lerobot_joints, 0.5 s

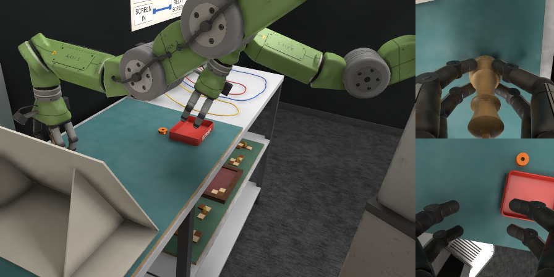R joints -39 -25 70 61 148 102 -122, 439 105 928, 29 23 -93, 63 -78 0, 58, tips 18 -37 138, 18 37 138, -18 37 138, -18 -37 138. L joints 23 49 -11 52 35 -110 -151, 595 424 846, 0 0 -100, 96 28 0, 16, tips 19 15 145, 18 -17 145, -18 -19 146, -18 20 146. Torso joints 766. Base. Camera -225 635 1352, 65 -58 -50, -63 -77 7
{"right_j1.pos": -39.2, "right_j2.pos": -25.2, "right_j3.pos": 70.3, "right_j4.pos": 61.3, "right_j5.pos": 148.5, "right_j6.pos": 102.2, "right_j7.pos": -121.7, "right_grip.pos": 46, "right_thumb_x.pos": 18.4, "right_thumb_y.pos": -37.0, "right_thumb_z.pos": 137.8, "right_index_x.pos": 18.4, "right_index_y.pos": 36.8, "right_index_z.pos": 137.8, "right_middle_x.pos": -18.4, "right_middle_y.pos": 36.8, "right_middle_z.pos": 137.8, "right_ring_x.pos": -18.4, "right_ring_y.pos": -36.8, "right_ring_z.pos": 137.8, "left_j1.pos": 23.0, "left_j2.pos": 48.9, "left_j3.pos": -10.9, "left_j4.pos": 52.2, "left_j5.pos": 35.1, "left_j6.pos": -109.6, "left_j7.pos": -151.4, "left_grip.pos": 13, "left_thumb_x.pos": 18.9, "left_thumb_y.pos": 15.2, "left_thumb_z.pos": 144.6, "left_index_x.pos": 18.4, "left_index_y.pos": -17.2, "left_index_z.pos": 145.1, "left_middle_x.pos": -18.4, "left_middle_y.pos": -19.3, "left_middle_z.pos": 145.6, "left_ring_x.pos": -18.4, "left_ring_y.pos": 20.3, "left_ring_z.pos": 145.8, "t1.pos": 766.0, "forward.pos": 0.0, "left.pos": 0.0, "turn_left.pos": 0.0}

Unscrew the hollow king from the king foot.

{"right_j1.pos": -39.2, "right_j2.pos": -25.3, "right_j3.pos": 70.3, "right_j4.pos": 61.3, "right_j5.pos": 148.5, "right_j6.pos": 102.2, "right_j7.pos": -121.7, "right_grip.pos": 46, "right_thumb_x.pos": 18.4, "right_thumb_y.pos": -37.6, "right_thumb_z.pos": 138.2, "right_index_x.pos": 18.4, "right_index_y.pos": 37.1, "right_index_z.pos": 137.9, "right_middle_x.pos": -18.4, "right_middle_y.pos": 37.1, "right_middle_z.pos": 137.9, "right_ring_x.pos": -18.4, "right_ring_y.pos": -37.1, "right_ring_z.pos": 137.9, "left_j1.pos": 18.3, "left_j2.pos": 37.6, "left_j3.pos": -6.2, "left_j4.pos": 68.7, "left_j5.pos": 43.0, "left_j6.pos": -124.6, "left_j7.pos": -148.2, "left_grip.pos": 1, "left_thumb_x.pos": 18.1, "left_thumb_y.pos": 9.3, "left_thumb_z.pos": 142.8, "left_index_x.pos": 18.4, "left_index_y.pos": -4.1, "left_index_z.pos": 140.6, "left_middle_x.pos": -18.4, "left_middle_y.pos": -3.1, "left_middle_z.pos": 140.1, "left_ring_x.pos": -18.4, "left_ring_y.pos": 2.4, "left_ring_z.pos": 139.4, "t1.pos": 766.0, "forward.pos": 0.0, "left.pos": 0.1, "turn_left.pos": 0.0}
